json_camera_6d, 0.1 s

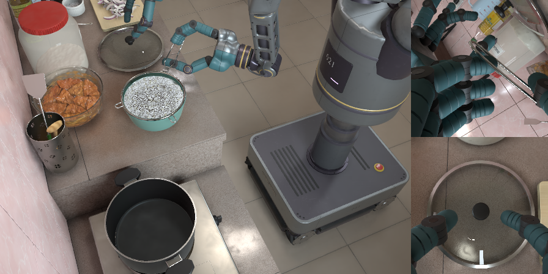R -278 -429 1549, -46 67 57, -40 -74 54, 69, tips 0 -50 232, 37 164 206, 0 47 234, -37 164 206. L -107 -359 1473, -95 -29 10, -27 95 18, 55, tips 0 94 233, 37 12 215, 0 11 215, -37 11 215. Camera 1958, 1 -59 -80
{"right": {"position": [-0.278, -0.429, 1.549], "rotation": [-0.789, -0.019, -0.614, -0.403, -0.738, 0.541], "gripper": 0.069, "thumb": [0.000, -0.050, 0.232], "index": [0.037, 0.164, 0.206], "middle": [0.000, 0.047, 0.234], "ring": [-0.037, 0.164, 0.206]}, "left": {"position": [-0.107, -0.359, 1.473], "rotation": [0.148, -0.140, 0.979, -0.273, 0.946, 0.176], "gripper": 0.055, "thumb": [0.000, 0.094, 0.233], "index": [0.037, 0.012, 0.215], "middle": [0.000, 0.011, 0.215], "ring": [-0.037, 0.011, 0.215]}}

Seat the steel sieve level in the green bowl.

{"right": {"position": [-0.278, -0.429, 1.549], "rotation": [-0.789, -0.019, -0.614, -0.403, -0.738, 0.541], "gripper": 0.069, "thumb": [0.000, -0.050, 0.232], "index": [0.037, 0.164, 0.206], "middle": [0.000, 0.047, 0.234], "ring": [-0.037, 0.164, 0.206]}, "left": {"position": [-0.109, -0.353, 1.466], "rotation": [0.187, -0.310, 0.932, -0.243, 0.905, 0.349], "gripper": 0.068, "thumb": [0.000, 0.109, 0.230], "index": [0.037, 0.016, 0.212], "middle": [0.000, 0.011, 0.215], "ring": [-0.037, 0.012, 0.215]}}
